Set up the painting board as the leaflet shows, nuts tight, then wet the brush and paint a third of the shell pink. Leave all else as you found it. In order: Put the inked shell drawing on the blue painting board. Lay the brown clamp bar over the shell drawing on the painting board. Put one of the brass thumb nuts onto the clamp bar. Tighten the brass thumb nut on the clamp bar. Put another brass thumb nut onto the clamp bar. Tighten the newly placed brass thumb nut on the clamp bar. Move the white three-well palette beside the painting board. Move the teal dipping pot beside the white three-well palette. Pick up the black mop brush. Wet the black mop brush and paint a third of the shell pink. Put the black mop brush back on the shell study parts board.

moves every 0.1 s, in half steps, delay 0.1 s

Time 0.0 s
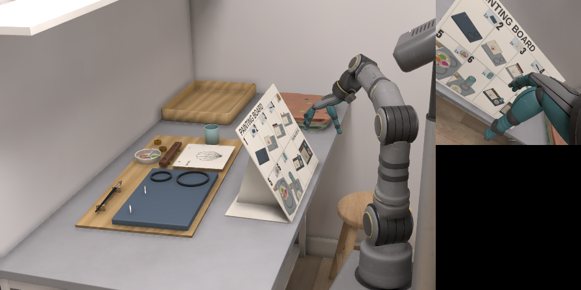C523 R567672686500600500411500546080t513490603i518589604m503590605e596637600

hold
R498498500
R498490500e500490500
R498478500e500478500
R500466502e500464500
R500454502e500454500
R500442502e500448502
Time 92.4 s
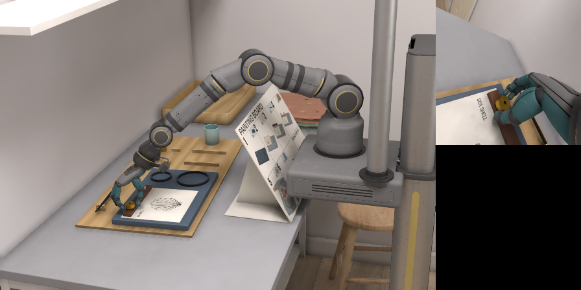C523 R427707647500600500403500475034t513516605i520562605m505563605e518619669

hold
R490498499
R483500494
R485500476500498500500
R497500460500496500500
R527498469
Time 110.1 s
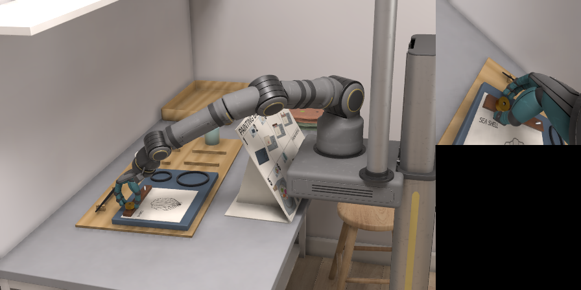C523 R427705647500600500415500553035t513515604i520563605m506563605e524629642

R507460545
R509466575
R510478604
R513488625
R516496635500502500500
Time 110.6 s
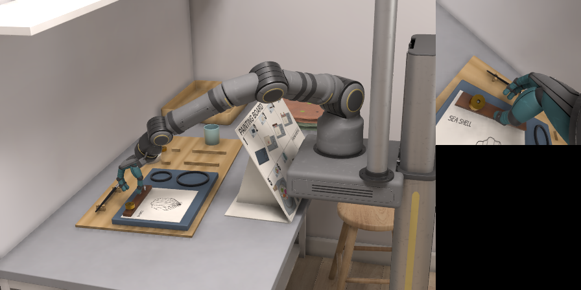C523 R429700662500600500415500553035t513516604i520563605m506563605e524620647

R517498641
R517498643
R517498643
R517500643
R517498643
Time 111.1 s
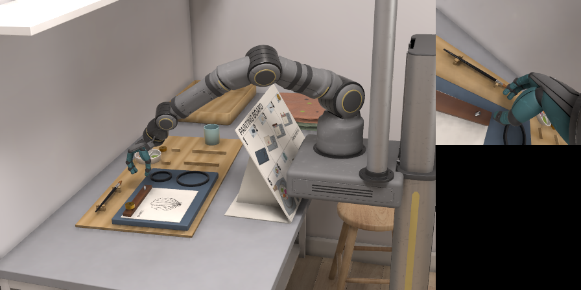C523 R432699690500600500416500554035t513516604i520563605m506563605e522614661

R517498645
R517498645500502500500
R517498643
R515498643
R515498643
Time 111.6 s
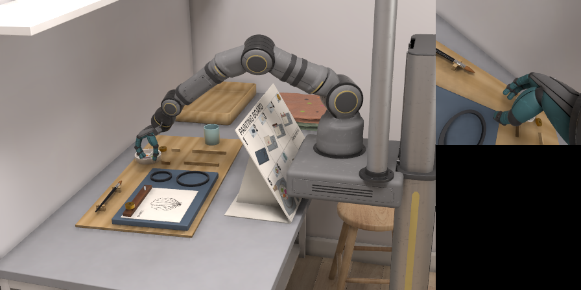C523 R435699718500600500416500554035t513516604i520563605m506563605e521612679

R517500643
R517500643
R517500643
R516506637500502500500
R515512629
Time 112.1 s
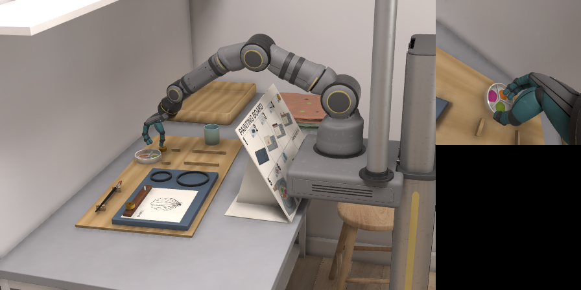C523 R438700746500600500416500554035t513516604i520563605m506563605e522617699

R515526611
R513536593
R510540571
R506534552
R504524532
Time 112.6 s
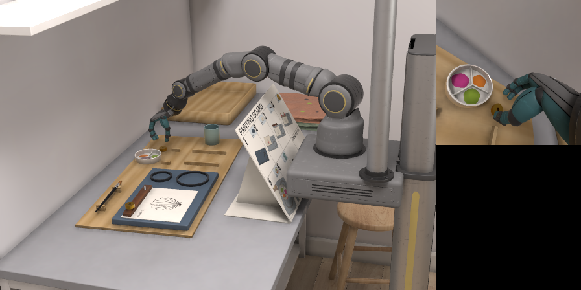C523 R441705763501600500417501555035t513516604i520563605m506563605e523627709

hold
hold
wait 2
R500508500
R500518500
R500532500
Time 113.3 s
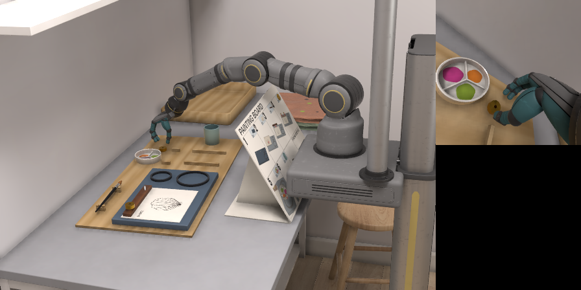C523 R441708766500600500417500555035t513516604i520563605m506563605e524633712

R500538500
R502534500
R500526500
hold
hold
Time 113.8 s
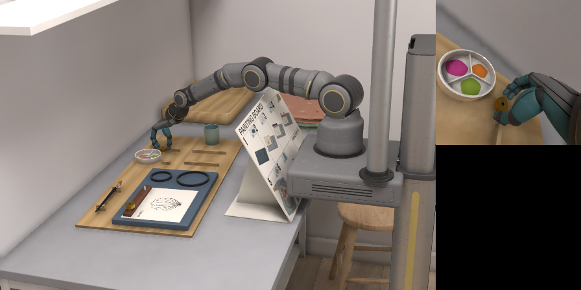C523 R441715766500600500417500555035t513516604i520563605m506563605e523637712

hold
hold
Rt500502500i500498500m500498500
Rt500508500i500492500m500495500
Rt500510500i500490500
Rt500504500i500495500m500495500
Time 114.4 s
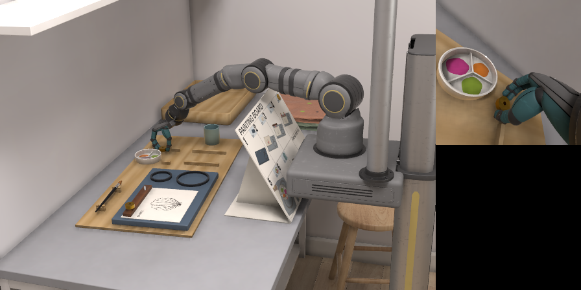C523 R441715766500600500417500555024t513521604i520557605m506559605e523638712

Rt500498500i500496500m500495500
Ri500501500m500495500
Rt501512497i499494498m499496498
Rt502524492i498489496m499492496
Rt501521494i499490497m499494497
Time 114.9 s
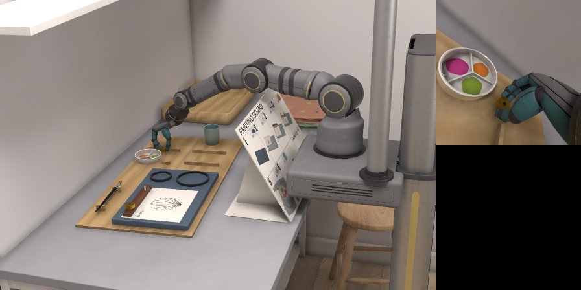C523 R441715766500600500417500555019t513523604i520554605m505555605e523638712

R502496500t501519494i499490497m500492497
R502490500t501520494i499489497m500491496
R504474496500498502500
R507456489i498490497
R515434470500496500500t502519494i498491497
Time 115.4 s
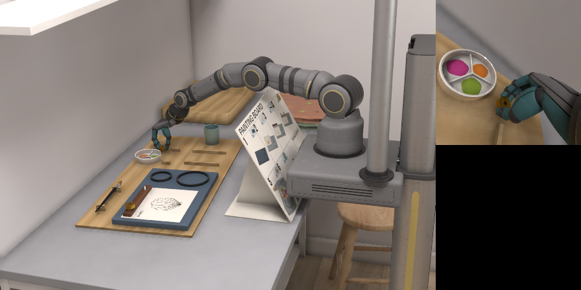C523 R441712766499600500416499555018t513524604i521553605m505555604e523634712

R522420447500494500500t502517494m499492497
R521424419500484500500t502519494i498490497
R514438394500470500500t502521492i498489496m500491496e528400466
R501462373500452498500t502523491i498488496m500490496e528428481
R487480359500438498500e526454495
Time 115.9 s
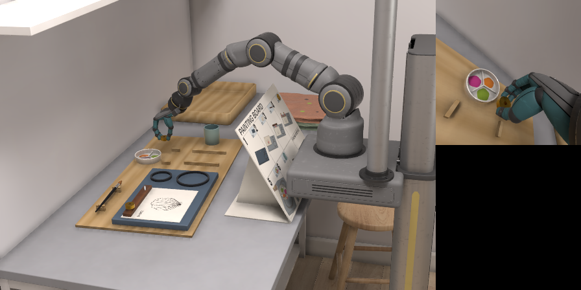C523 R444699750499600501410499543018t513524604i520553605m505555604e528614707

R479492353498430498500
R474496350498426498500t502522492
R474496348498424500500
R472498348500422500500
R474498348498422500500t502520493i498489496m500491496
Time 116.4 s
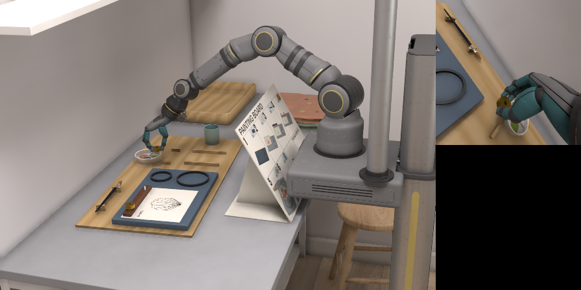C523 R439698720500600500400500495018t513524604i520554605m505555605e531611708

R472500348498424500500t502519493
R472500350498424500500i498490497
R474502352498426500500t501519494m500492497
R476506364498432500500t501517495i499491497m500493498
R480512380498440500500t501515496i499492497m500494498
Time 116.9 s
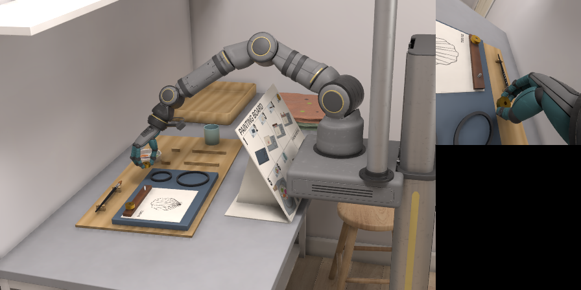C523 R434699691500600500416500446018t513524604i520554605m506555605e525618706

R485518409500454500500t501514496
R493518438500470500500t501513496i499493498
R498514466500484500500t502514496
Rt502516495i499492497
Rt502517495i498491497m499493497
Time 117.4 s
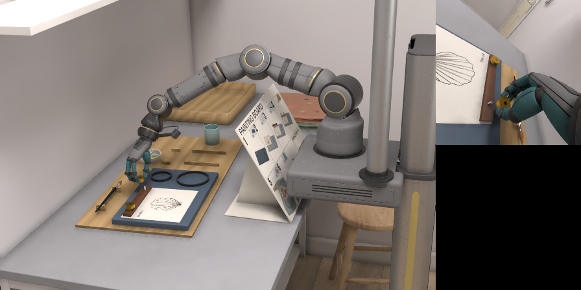C523 R432702678500600500430500429018t513523604i520554605m506555605e520625702

hold
Rt502518494m499492497
R500498502i499490497
R502500500t502519494
R508502497
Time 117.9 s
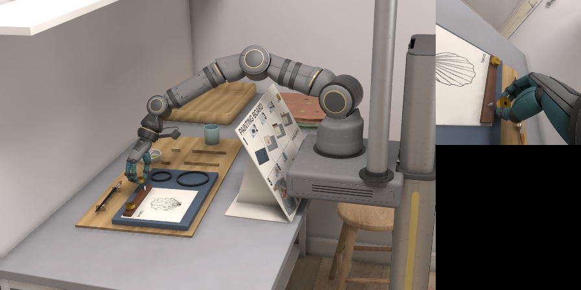C523 R432702677500600500430500429018t513524604i520554605m505555605e520625702

R513504494
R519508494
R517508494
R514510496t501517494
R508510497
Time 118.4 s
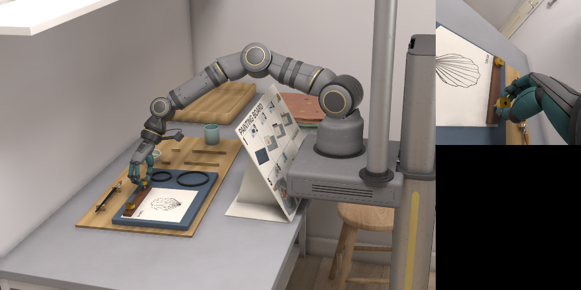C523 R435704676500600500430500429018t513524604i520554605m505555605e522623703

R502510500
R500508500
hold
hold
hold
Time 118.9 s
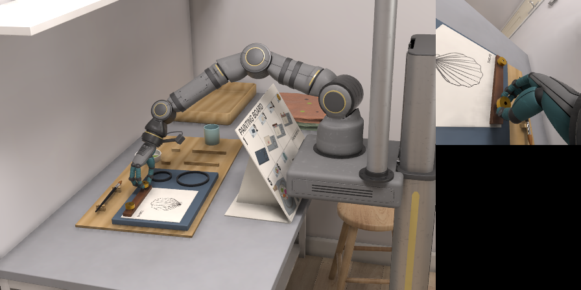C523 R435705676500600500430500429018t512524604i520553605m505555605e521624703

R502502502
R502504502
R500506502
R500506500500504500500
R500504500500530500500
R500502500500560500500
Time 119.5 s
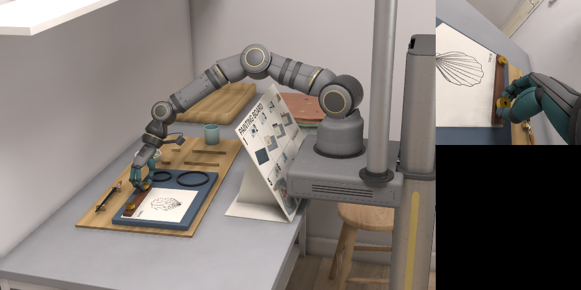C523 R435706676500600500429500430018t512523604i520553605m505555605e521625703

R500502500500586500500
R500502500500596500500t503521493i498490496m500491496
R500504500500600500500t504523492i498489496m500490496
R500504502500602500500t505526490i498488496m500489496
R500502502500604500500t505527489i498487495m500488495
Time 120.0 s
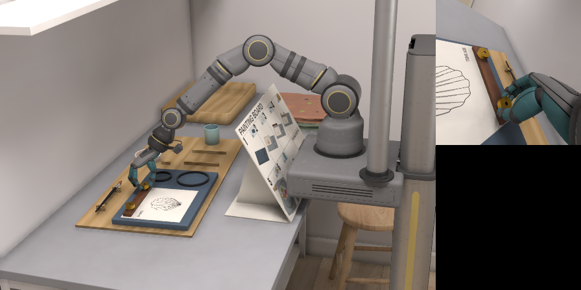C523 R435707676501600500402501480017t511524604i520552604m505555604e522613691

R500500502502598502500t505527489
R498498502502572504500i497486495m499487495
R498496500
hold
Rt505525490i498486495m500488495
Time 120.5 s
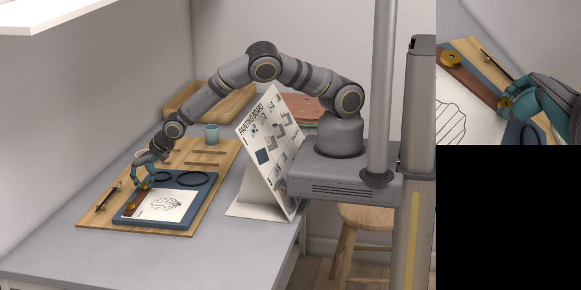C523 R435706676499600500405500531017t512524604i519553605m504555604e523613659

Rt504519494i499490497m501492497
R500500502t503515495i499492497m501493498
Rt501508498i499496499m500497499
Rt499500500i499500500m499500500
Ri500501500m499501500
Rt500499500i500501500m499501500
Rt500499500i500502500m500502500
Rt501498500i500502500m500503500
Rt501493500i500507500m500506500
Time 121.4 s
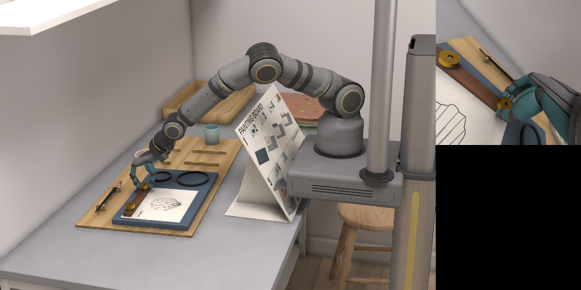C523 R435706676499600500405499532023t511521604i519556605m504558605e523613658

Rt501494500m501505500
Rt501496500m501503500
Rt500499500i501502500
R495500505
R487500508
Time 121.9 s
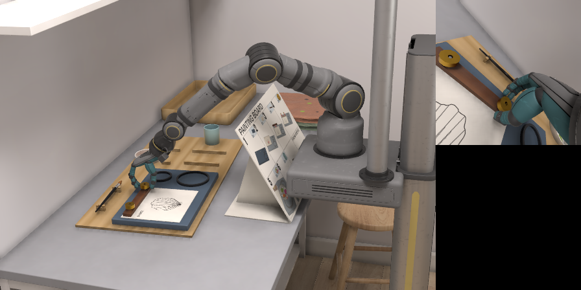C523 R435707676499600500405499532034t513515604i520563605m505563605e523613658

R478500501
R471500479500498500500
R488500465500496500500
R522500461t501503500
R544500483500494500500t501503500
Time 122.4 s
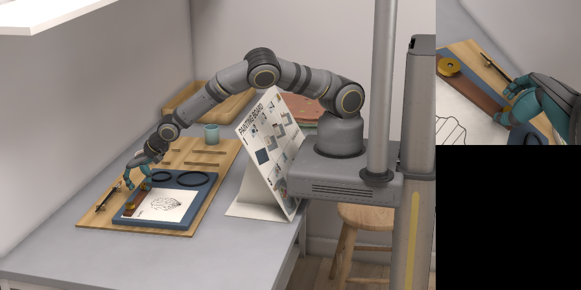C523 R432707672500600500405500530035t512515604i520563605m505563605e522616656

R544498515
R531498545500494500500
R525500561
R509500563500496498500m499496500
R478500551500496498500
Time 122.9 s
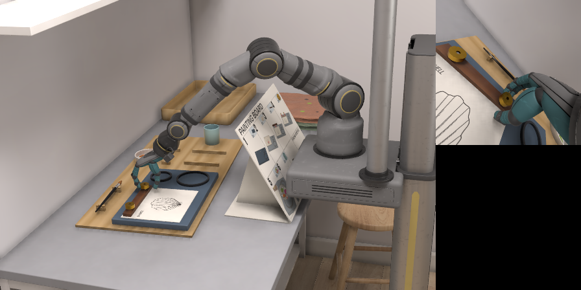C523 R438707678499600500404499527036t513516604i521567605m506564605e524609663

R458500523500494498500i498495500
R458500487500494500500
R471498457500494500500i500499500
R479498440m500501500
R497498440498494500500t503501500
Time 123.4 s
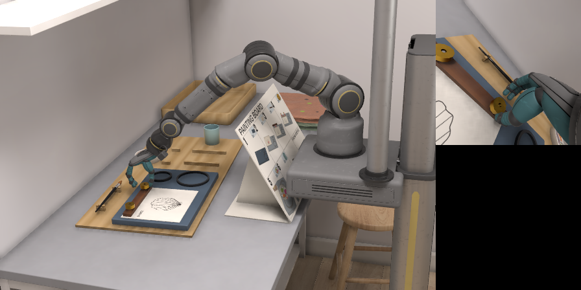C523 R432707677500600501403500523037t508512604i520562605m505562605e521614664

R527498453t506505500
R546498484500494502500
R543498521t501502500
R528498547500494500500t499500500
R520500564
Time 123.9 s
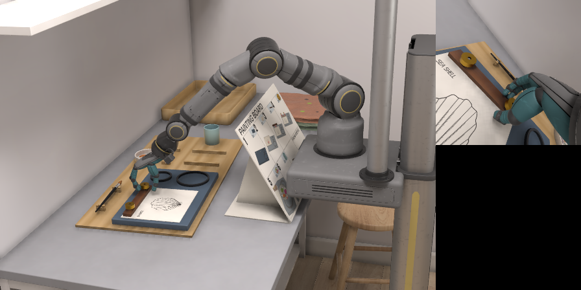C523 R437707673499600500402499519035t513516604i520562605m506566606e524610663

R504500564500496498500m499496499
R472500550500496500500m499495499
R456500519500494500500
R460500483i499498500m500499500
R476500454500494500500m500501500
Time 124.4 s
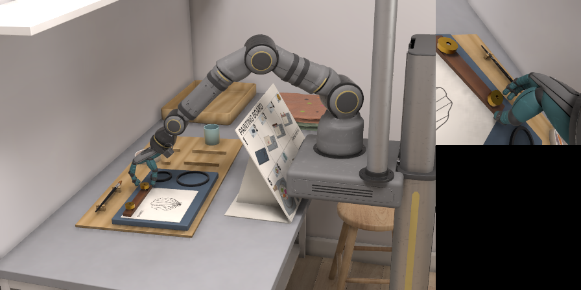C523 R434707681500600500401500516034t513516604i520563605m505562605e522611671

R485498439m500501500
R501498441498494500500t503501500
R531498454t506504500
R547498486500494500500t505505500
R541498523t501502500
